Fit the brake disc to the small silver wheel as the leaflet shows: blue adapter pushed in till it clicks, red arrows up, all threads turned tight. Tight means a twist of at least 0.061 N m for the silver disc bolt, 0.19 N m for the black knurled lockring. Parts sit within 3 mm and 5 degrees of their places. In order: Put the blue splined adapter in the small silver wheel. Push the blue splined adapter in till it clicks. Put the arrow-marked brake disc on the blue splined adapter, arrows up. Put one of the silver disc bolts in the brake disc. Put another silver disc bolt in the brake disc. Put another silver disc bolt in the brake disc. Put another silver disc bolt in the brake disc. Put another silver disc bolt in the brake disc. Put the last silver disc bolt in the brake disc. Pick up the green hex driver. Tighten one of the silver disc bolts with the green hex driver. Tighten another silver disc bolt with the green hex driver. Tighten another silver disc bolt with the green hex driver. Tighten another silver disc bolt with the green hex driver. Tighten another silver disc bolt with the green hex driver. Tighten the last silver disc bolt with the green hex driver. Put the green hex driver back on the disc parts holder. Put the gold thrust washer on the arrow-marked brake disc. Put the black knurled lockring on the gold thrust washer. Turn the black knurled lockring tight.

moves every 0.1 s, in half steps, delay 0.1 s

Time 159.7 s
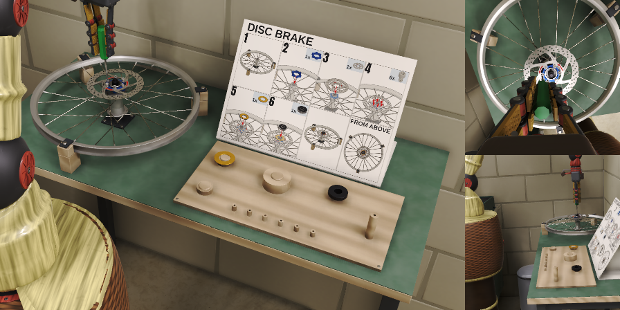C540 R430692581500600500595500469021e422569489

R502496498500372500500
R502496498500372500500
R503496496500374500500
R501496496500374500500
R501496496500372500500
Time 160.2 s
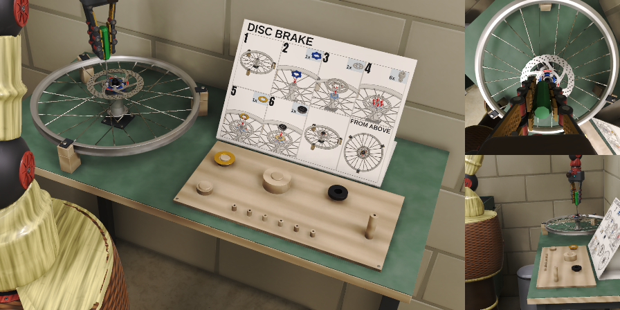C540 R430692581500600499577500563021e423569490

R502498498502372500500
R502498498502372500500
R502496498500372500500
R500496498500372500500
R500496498500374500500
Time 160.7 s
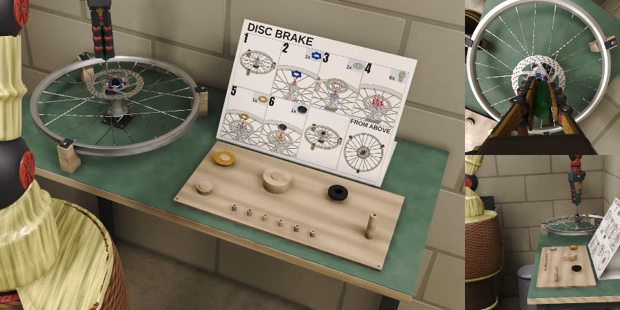C540 R430692581500600500476500597021e423569489

R503498496502374500500
R503496496502380500500
R503498496500422500500
R502500498500468500500
R500504498
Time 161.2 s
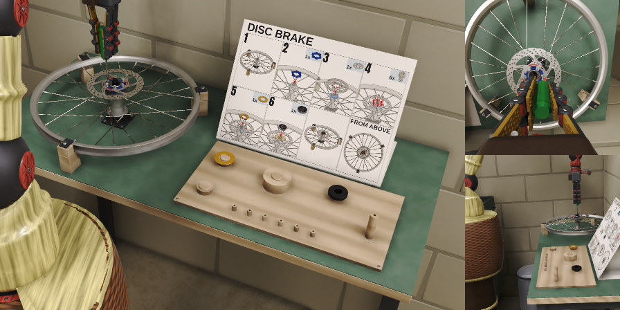C540 R430692581500600500409500542021e423569489

R500504498500508500500
R503504496500548500500
R503502496500590500500
R503500496500616500500
R501500496500622500500
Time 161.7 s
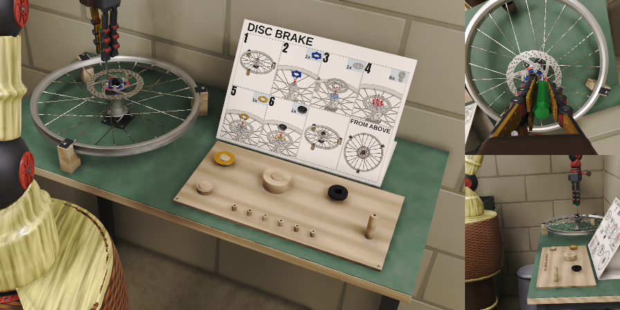C540 R430693581500600500433500574021e423570490

R501500496500624500500
R503500496500624500500
R503500496500624502500
R503500496500622502500
R501500496500622502500
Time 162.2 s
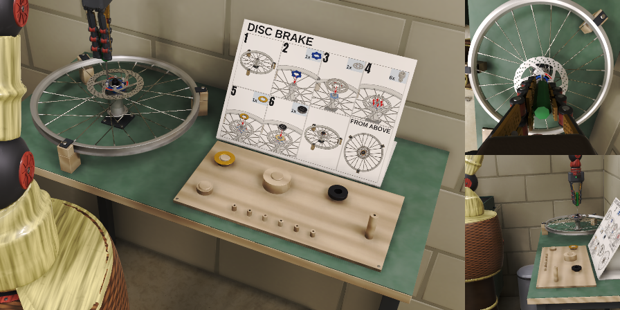C540 R430693581500600500533500594021e423570490

R500500498500624500500
R500500498500624500500
R500500498500624502500
R503500496500622502500
R503500496500622502500
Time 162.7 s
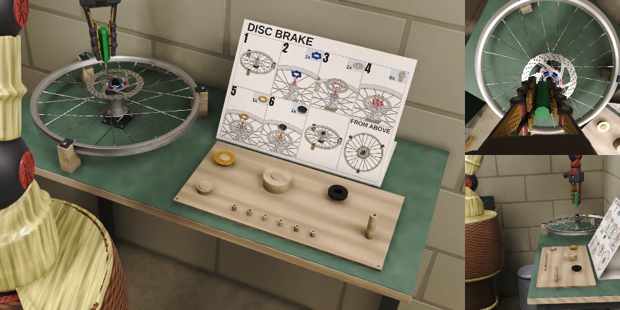C540 R430693581500600500599500517021e422570490

R501500496500624500500
R501500496500624500500
R501500496500624500500
R501500496502622500500
R501500496502624500500
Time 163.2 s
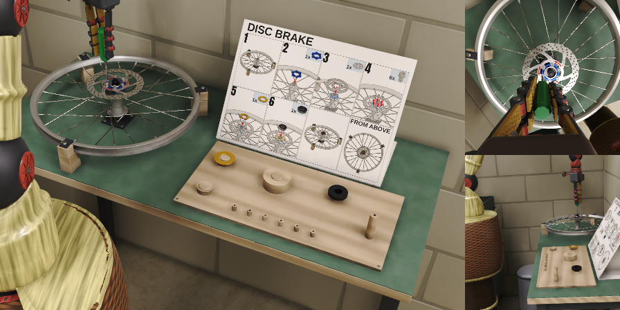C540 R430693581500600500554499416021e422570490

R503500496500624500500
R502500498500624502500
R503500496500616500500
R501500496500578500500
R501500496500536500500
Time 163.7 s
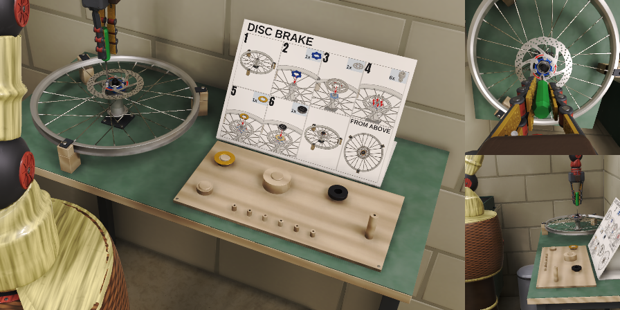C540 R430693581500600500464500407021e423570490

hold
hold
R503498496500488500500
R501498496500478500500
R501498496500480500500
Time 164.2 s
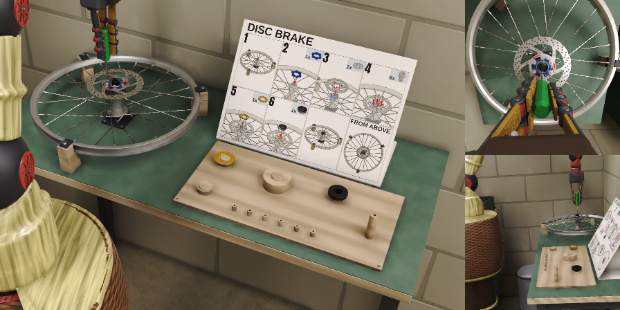C540 R430693581500600500468500405021e423570490

hold
hold
hold
R502490498
R502482498500494500500
R505478497500464500500
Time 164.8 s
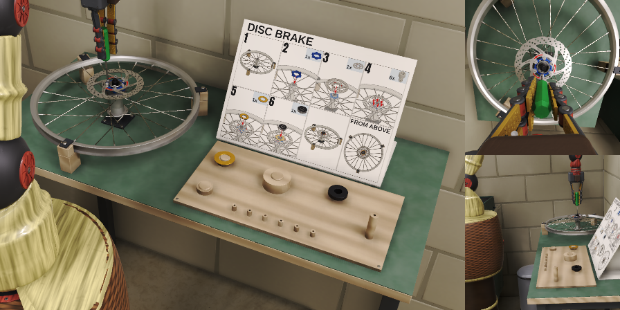C540 R430693581500600500472500404021e422570490

R507482497500428500500
R509488498500398500500
R510488500500384500500
R513488498500378500500
R513486498500376500500
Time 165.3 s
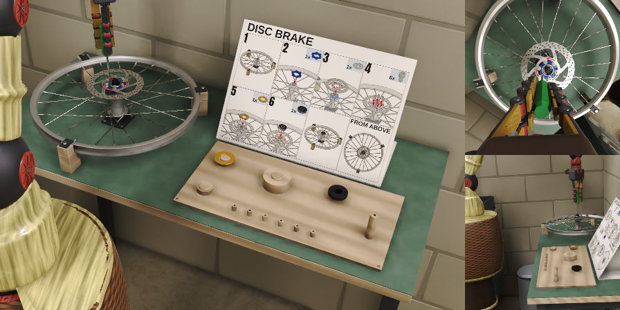C540 R431690581500600500545500411021e423569489

R511486498500376500500
R511486498500376500500
R511492498500376500500
R513496498500376500500
R513498498500374500500
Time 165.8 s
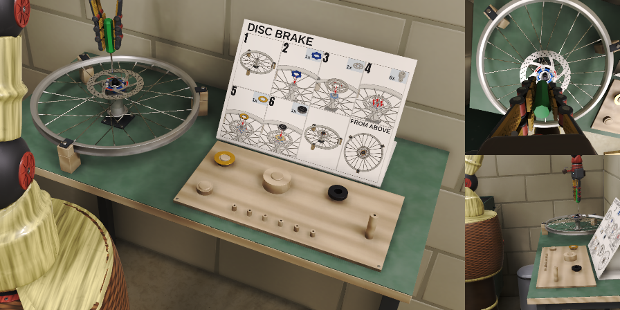C540 R434688581500600500600500499021e424568488

R513496498500374500500
R513496498502376500500
R513496498502376500500
R513496498500376500500
R513498498500376498500
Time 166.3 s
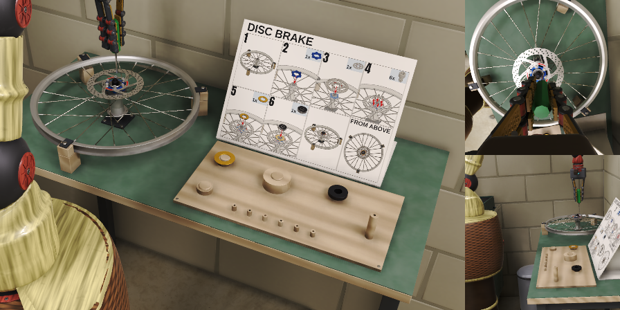C540 R436688582500600500547500588021e425568488

R512498500500376498500
R513498498502374500500
R511502498500374500500
R507508497500378500500
R502512498500390500500
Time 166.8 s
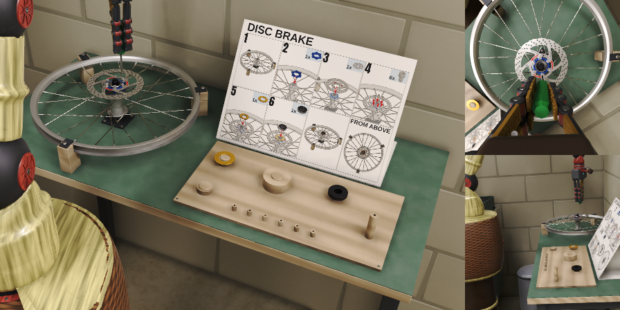C540 R439689582500600500443501582021e426569489

R502512498502408500500
R503508496502444500500
R501500496
hold
R500496498500500500500
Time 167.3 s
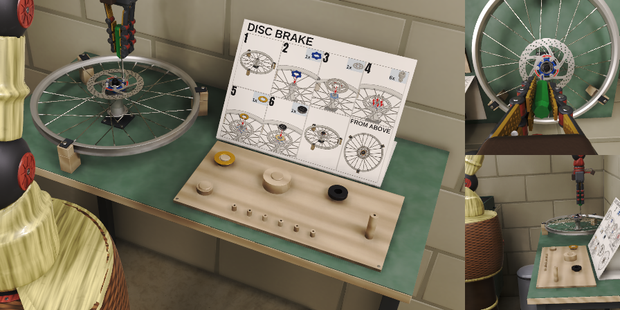C540 R439691582500600500409500541021e427570490

hold
hold
R500498498
R501500496
R501504496
R502504498
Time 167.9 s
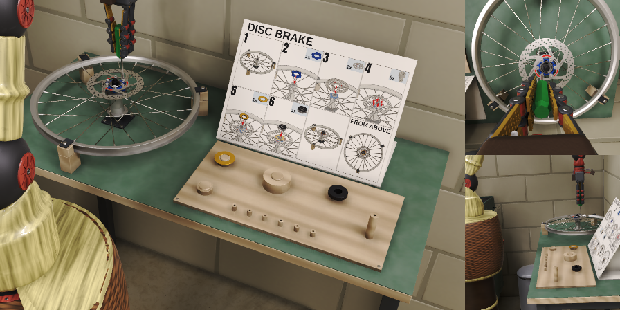C540 R439692582500600500409500541021e427570490

R502504498
R503504496500526500500
R503504496500574500500
R503504496500612500500
R503500496498626500500
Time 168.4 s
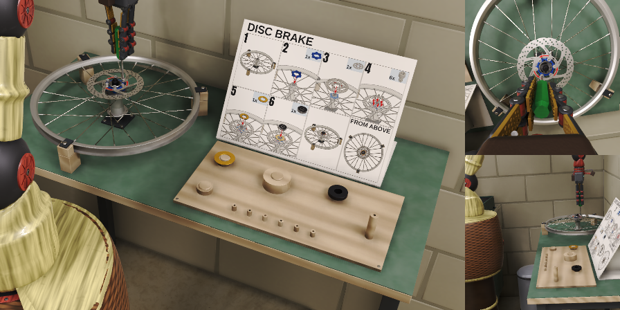C540 R439693582500600500426500568021e427571490

R503500496500628500500
R501500496500628500500
R501500496500628500500
R501500496500628502500
R501500496500628502500
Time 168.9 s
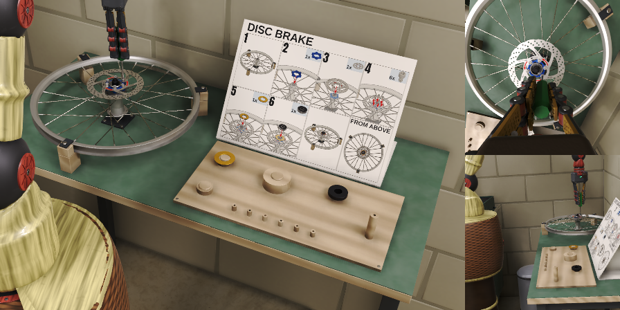C540 R439693582500600500518500598021e427571490

R501500496500628502500
R501500496500628502500
R501500496500628502500
R500500498500628500500
R500500498500628500500
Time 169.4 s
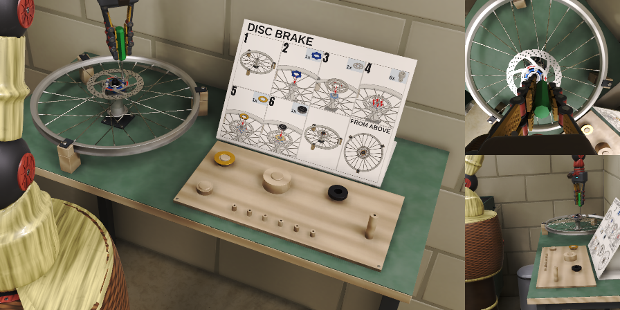C540 R439693582500600500596500527021e427571490

R500500498500628500500
R503500496502628502500
R503500496502628502500
R501500496502628500500
R500500498500628500500
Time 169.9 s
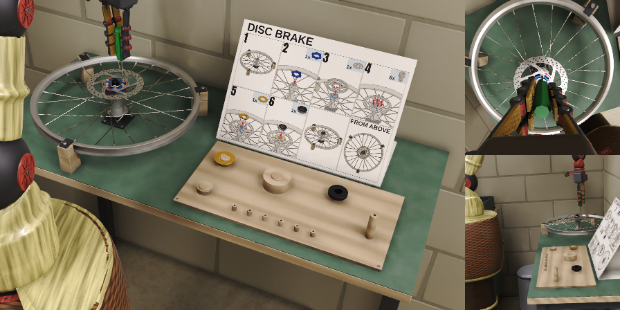C540 R439693582499600500557500418021e427571490

R500500498500628500500
R502500498500628500500
R501500496500628500500
R501500496500628500500
R501500496500628500500
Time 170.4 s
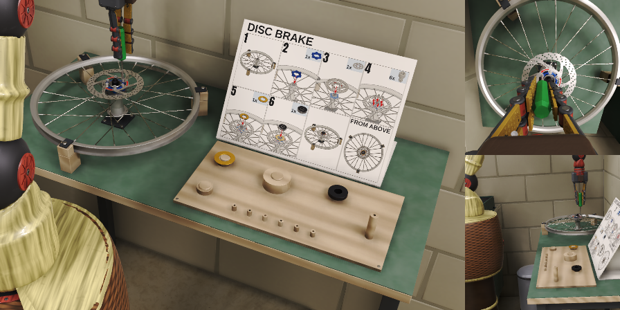C540 R439693582500600500461500408021e427571491

R503500496500602500500
R503500496500554500500
hold
hold
hold
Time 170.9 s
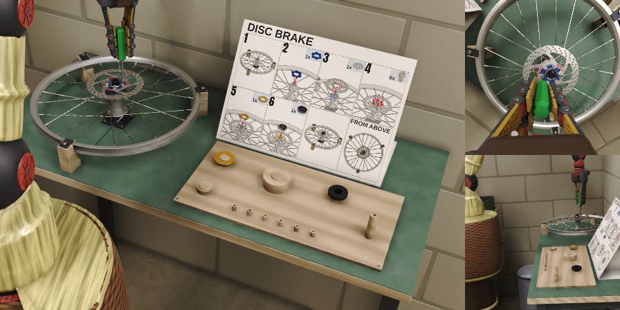C540 R439693582500600500412500453021e427571490

R500494498
R500488498500492500500
R500486498500450500500
R501490496500404500500
R501494496500378498500
R501496496500374500500
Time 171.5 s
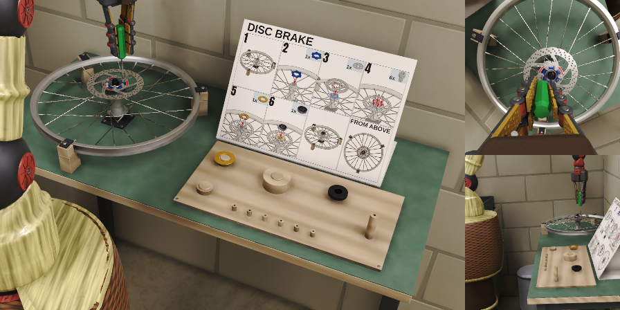C540 R439692582500600500431500427021e427570490

R501496496500372500500
R503498496500372500500
R503498496500372500500
R503496496500374500500
R502496498500374500500
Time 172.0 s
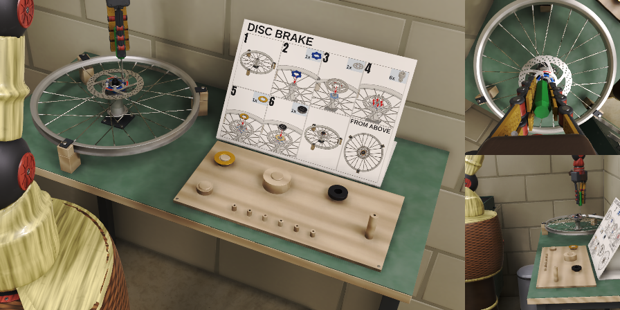C540 R439692582500600500535500406021e427570490

R502496498500372500500
R502498498500372500500
R502496498500372500500
R500496498500374500500
R500496498500374500500
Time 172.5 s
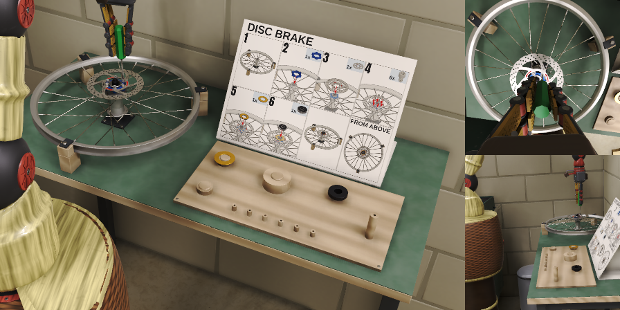C540 R439692582500600500600500502021e427570490

R501498496502372500500
R502498498502372500500
R502496498500372500500
R502496498500372498500
R500496498500372498500
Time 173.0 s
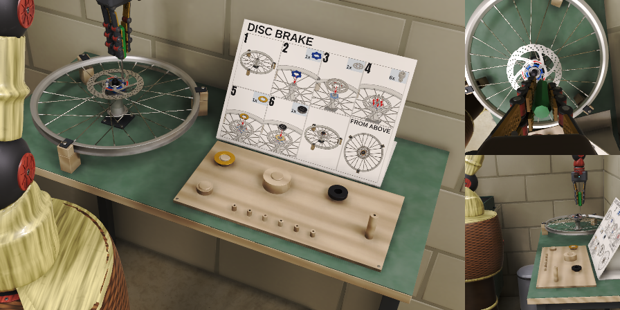C540 R439692582500600500542501591021e427570490

R500498498500372500500
R500496498500374500500
R500498498500374500500
R500496498502372500500
R500498498500380500500
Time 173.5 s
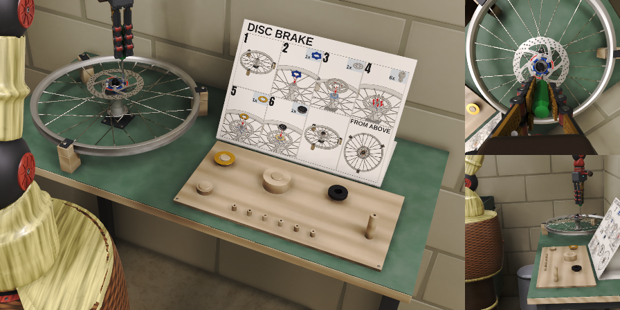C540 R439692582500600500446500584021e427570490

R500498498500422500500
R500502498500468500500
R500502498
R503504496500508500500
R503502496500550500500
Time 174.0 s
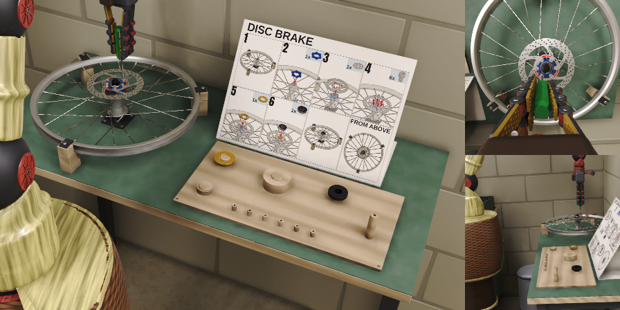C540 R439693582500600500409500541021e427571491

R503500496500596500500
R503500496500622500500
R503500496500628500500
R503500496500628500500
R503500496500628500500
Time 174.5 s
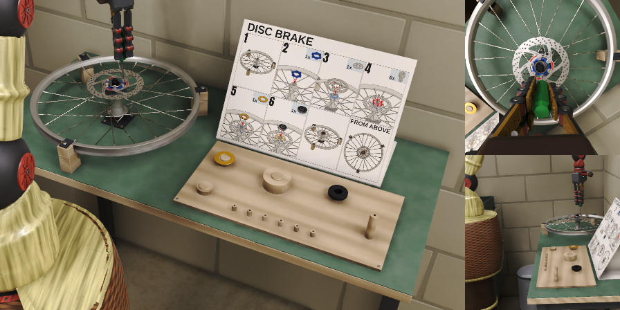C540 R439693582500600500463500593021e427571491

R503500496500628500500
R501500496500628502500
R501500496500628502500
R501500496500628500500
R501500496500628500500
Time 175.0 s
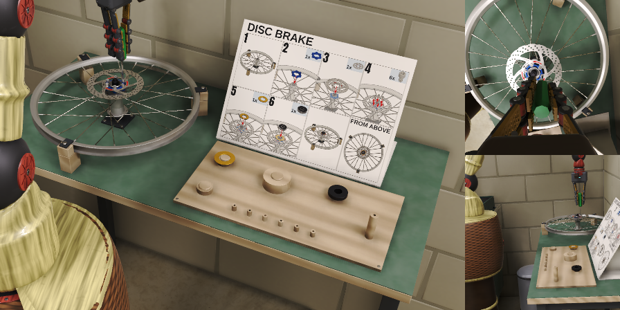C540 R439693582500600500568500574021e427571490

R501500496500628500500
R503500496500628502500
R503500496500628502500
R501500496500628500500
R501500496500628500500
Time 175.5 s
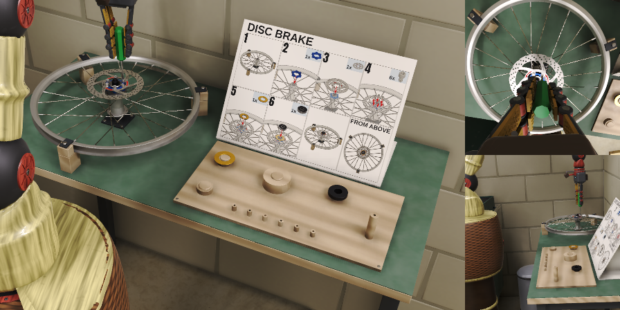C540 R439693582500600500596500471021e427571491

R501500496500628500500
R501500496500628500500
R501500496500628500500
R501500496500628500500
R501500496500628500500
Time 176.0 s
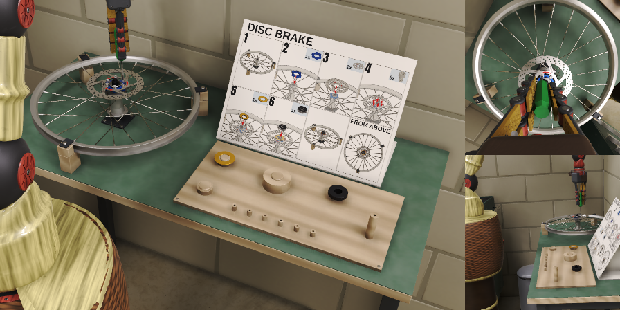C540 R439693582500600500516500401021e427571491

R501500496500628500500
R501500496500628500500
R503500496500620500500
R503500496500580500500
hold
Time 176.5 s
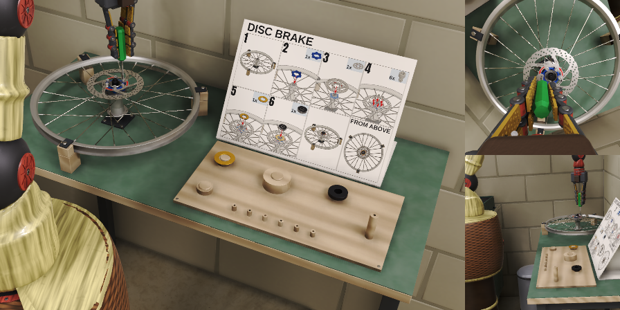C540 R439693582500600500419500441021e427571490

hold
hold
R500494498
R500488498500492500500
R500488498500450500500
R501490496500404500500
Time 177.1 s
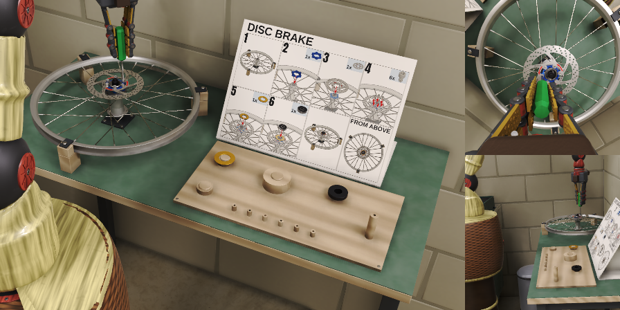C540 R439693582500600500412500452021e427571490

R501494496500378500500
R501496496500374500500
R501496496500374500500
R503496496500374500500
R503496496500372500500
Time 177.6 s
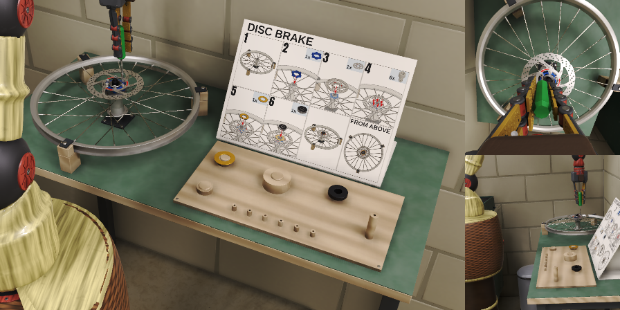C540 R439692582500600500502500400021e427570490

R503498496500372500500
R503498496500372500500
R502496498500374500500
R502496498500374500500
R502496498502372500500
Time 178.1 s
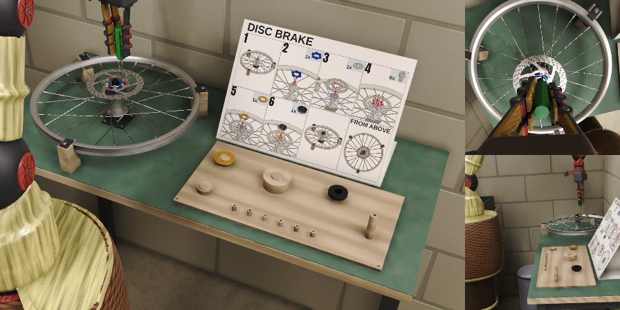C540 R439692581500600499586500448021e427570490

R502498498502372500500
R502496498500372500500
R502496498500372498500
R500496498500372498500
R500498498500372500500
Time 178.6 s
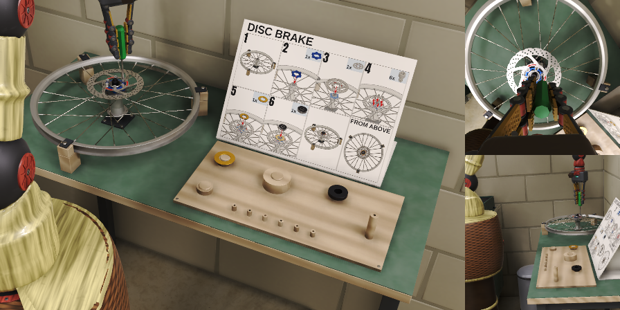C540 R440692582500600500584500555021e427570490

R500496498500374500500
R502496500500374500500
R500496498502372500500
R500498498502372500500
R500498498500372500500
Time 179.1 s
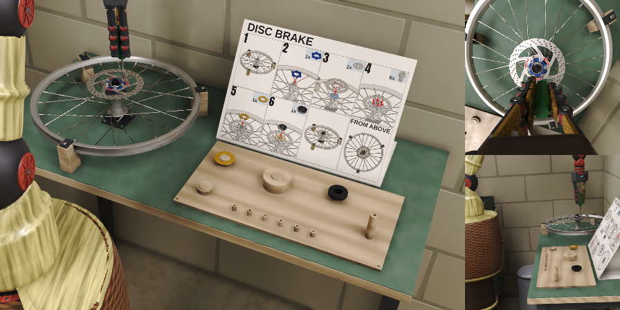C540 R439692582500600500476500597021e427570490

R500496498500372500500
R498496498500380500500
R500500498500422500500
R501502496
R500504498
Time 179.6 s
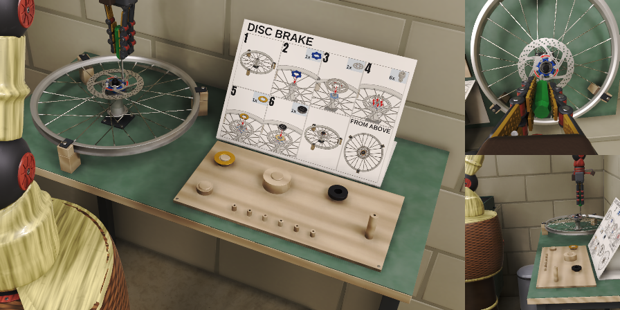C540 R439692582500600500410500543021e427571491

R503502496500508500500
R503504496500550500500
R503502496500596500500
R503500496500622500500
R503500496500628500500
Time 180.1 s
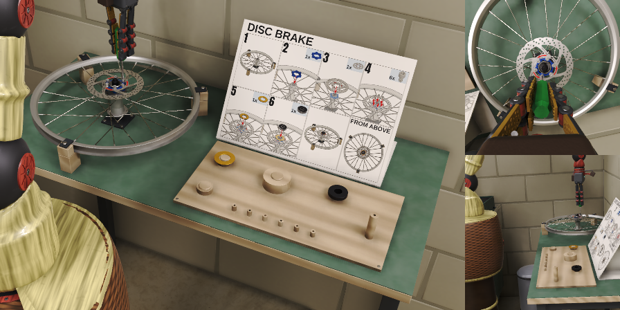C540 R439693582500600500427500568021e427571491

R503500496500628500500
R503500496500628500500
R503500496500628500500
R501500496500628500500
R501500496500628502500
